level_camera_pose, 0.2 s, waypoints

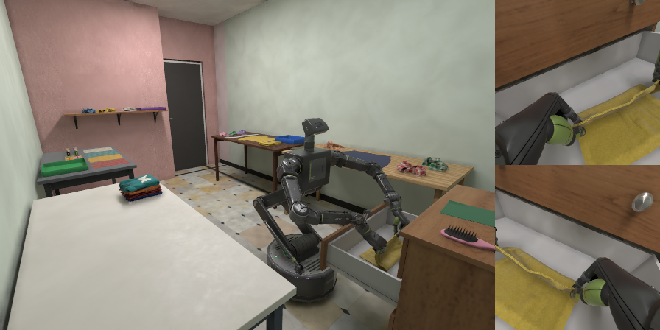R 679 793 1104, 26 93 26, 67 2 -74, 0, tips 15 43 125, 16 56 127, 7 45 62, -11 43 56, -22 42 51. L 867 791 1250, -33 93 -18, -53 -2 84, 0, tips 14 -39 125, 16 -53 126, 6 -45 63, -10 -43 56, -22 -42 51. Base. Camera 1370, -1 27 96, 100 2 0
R670698526526593526567502426000t500500500i500500500m500500500r500500500l500500500 L717698563467593482447498584000t500500500i500500500m500500500r500500500l500500500 B500500500

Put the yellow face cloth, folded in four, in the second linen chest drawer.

R669701528524593529567506426000t506542477i509456474l501499501 L715701565465592485447493584000t506458477i509541474m500501501l501501500
